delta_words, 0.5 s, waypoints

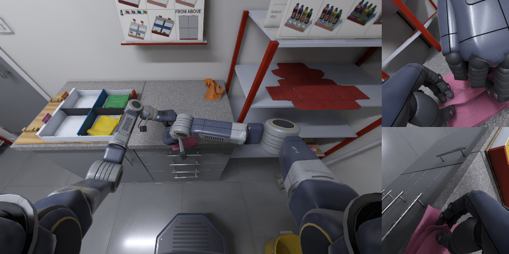R -70 603 377, 29 87 41, -95 31 3, 6, tips 15 37 124, 24 57 126, 6 58 125, -10 40 63, -21 39 57. L -79 606 465, 34 94 5, -93 35 -14, 11, tips 15 -35 124, 24 -61 125, 6 -60 125, -10 -41 63, -21 -40 57. Base. Head 0 52. Camera 637, 0 79 61, 100 0 0

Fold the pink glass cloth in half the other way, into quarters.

R left 10 up 4 near 1 open 27t500486500i500512500m500513500r500500504l500500503 L left 10 up 5 near 1 open 21t500511500i500490500m500490500r500500504l500501502 B500500500
